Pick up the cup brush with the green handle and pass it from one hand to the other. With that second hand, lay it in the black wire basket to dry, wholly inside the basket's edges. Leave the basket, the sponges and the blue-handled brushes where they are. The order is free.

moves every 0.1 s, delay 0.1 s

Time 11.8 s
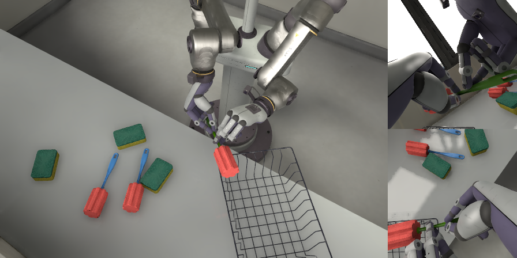C556 R510699388553563442433572518000t516542636i523555637m506532579r489528570 L514697376440560447545580540000t516462636i523446638m506465594r489471581

R499499500t500499500m500500499 Lm500502495r500501495
Rt500498500i500502500m500499500 Lt502490497m500502495r500501495
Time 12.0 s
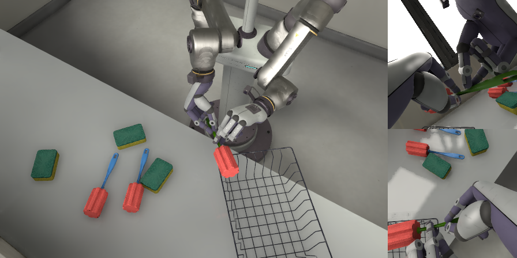C556 R510699388553563442433573518000t516541636i523555637m505532579r489528570 L514697376440560447545580540000t516463637i523446638m505465592r489472577

R499499501t500496500i500506500m500500503r500500503 Lm500502495r500500495
R498498503t500490501i501513501m500502506r500501510
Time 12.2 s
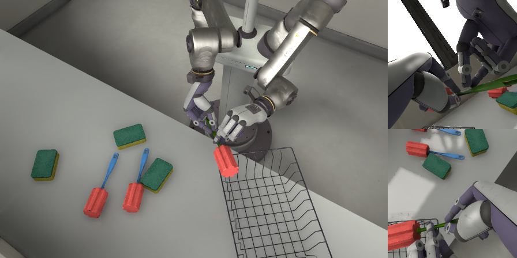C556 R509699388553563442434573518000t516540636i523556637m505532579r489528570 L514697376440560447545580540000t516462637i523446638m505466590r489473574

R495494506t501485501i502517501m500502509r500501512 L503498496500501499500m500501495r500499497
R491491510i502515501m500503510r500502511 L508495490499503498500
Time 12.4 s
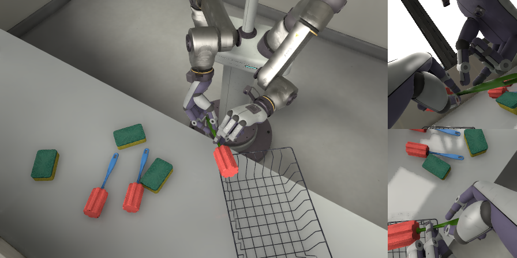C556 R509698389553562442434573518000t516534636i524565638m505533583r489528577 L514697376440560447545580540000t516462637i523446638m505467589r489472572

R489488514t501494500m500502509r500502508 L512491483499506496500m500501495
R486486518m500502508 L512490478499508494500m500501495
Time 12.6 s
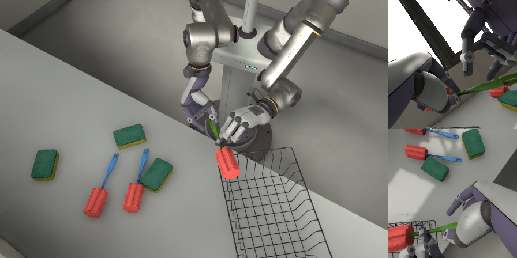C556 R507696391553562442434573518012t517526637i525575638m505535590r489529584 L516696373440561448548579538000t516462637i523446638m505467586r489472571

R485486520m500501507r500501503 L512491475499509491500t502489497i499509496m500501495
R484487521 L513496476500508489500t502487496i499512495m500501495
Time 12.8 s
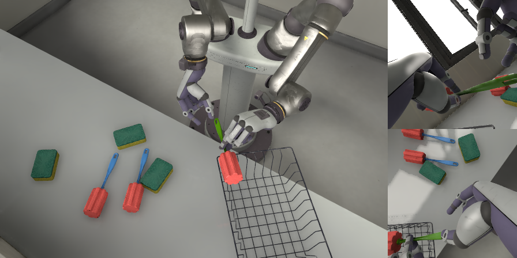C556 R503693395553562442434573518014t517526637i525577639m505536595r489530587 L518693368440564452554577534000t516462637i523446638m506467583r489472571

R484487521 L515500477500507488500t503484495i499514494
R483487521 L517505477501505487500t504482494i499515493m500500497
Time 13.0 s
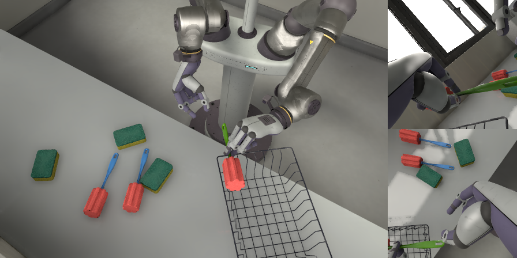C556 R500690400553562442434573518015t517525637i525577639m505536598r489531588 L522693363444569455563571531000t515462637i523446638m506468581r489472571

R485488520 L518509478501504486500t504481493i498517492
R486489518 L520511479501503486500t504479492i498519490
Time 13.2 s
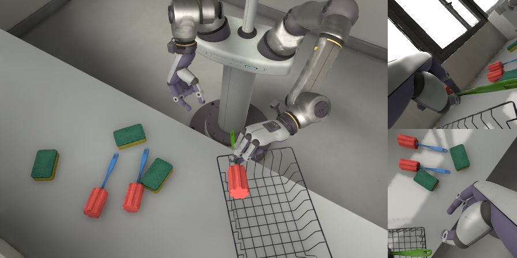C556 R496687404553562442434573518015t517525637i525577639m505536598r489531588 L526694358450575457571564529000t515461636i523446638m506468580r489472571

R489492515 L522513480501501486500
R491494512 L523515479501499486500t505486496i499513495
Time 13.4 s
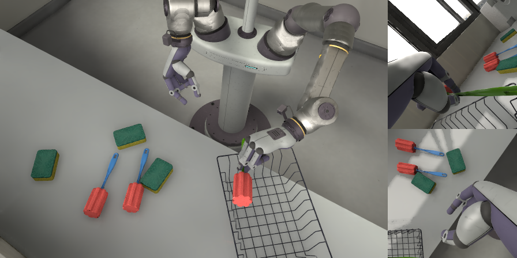C556 R494685408553562442434573518015t517525637i525577639m505536598r489531588 L530697353457580458578556529000t514461636i523447637m505468579r489472571

R494495508 L525519478500498486500t506489497i499511496
R497498504 L529522476500498485500t506492498i499508497
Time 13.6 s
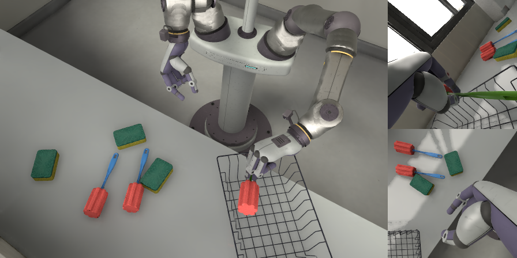C556 R492684410553562442434573518015t517525637i525577639m505536598r489531588 L536700349466584458583548530000t514461636i523446638m505468579r489472571

L530524477501497485500
L528526480501496487500t505490497
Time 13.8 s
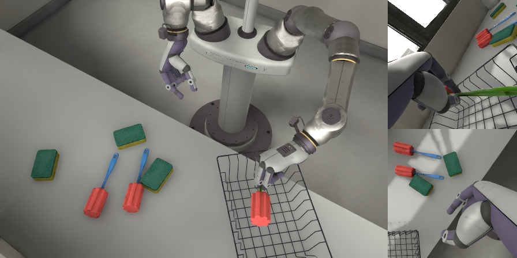C556 R492683411553562442434573518015t517525637i525577639m506536598r489531588 L543705343477587457587539531000t515462637i523447638m506468579r489472571

L521525486500497491500
L512523492500498495500
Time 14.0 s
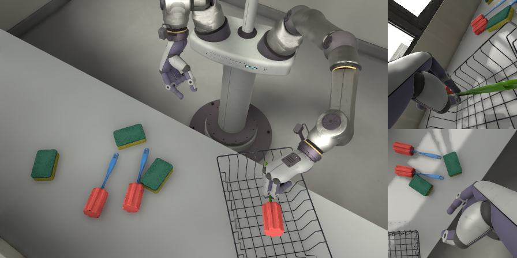C556 R492683411553562442434573518015t517525637i525577639m506536598r489531588 L549710339485589457589531534000t515462637i523447638m506468579r489472571

L504516497
L501508500
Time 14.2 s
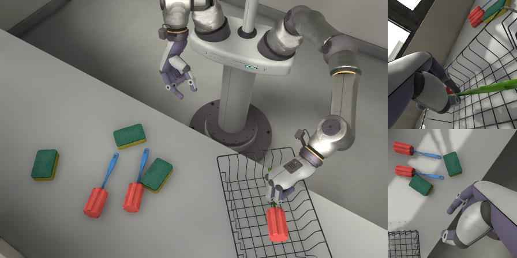C556 R492683411553562442434573518015t517525637i525577639m505536598r489531588 L551715338488590457589528535000t515462637i523447638m506468579r489472571

hold
hold
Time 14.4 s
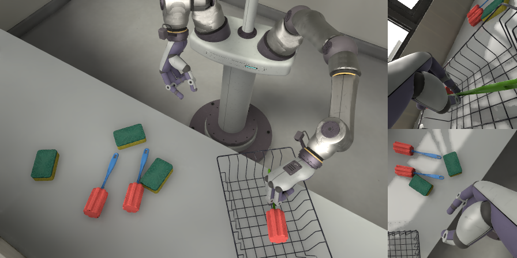C556 R492683411553562442434573518015t517525637i525577639m506536598r489531588 L551716338488590457589528535000t515462637i523447638m506468579r489472571

L500499500500500499500
hold
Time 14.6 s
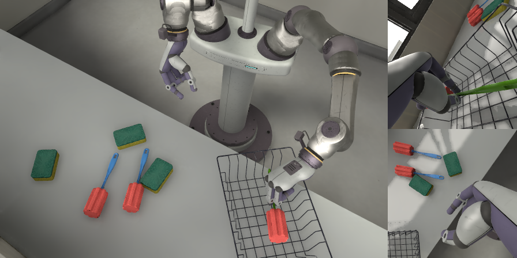C556 R492683411553562442434573518015t517525637i525577639m506536598r489531588 L551716338489590457589528535000t515462637i523447638m506468579r489472571

hold
hold
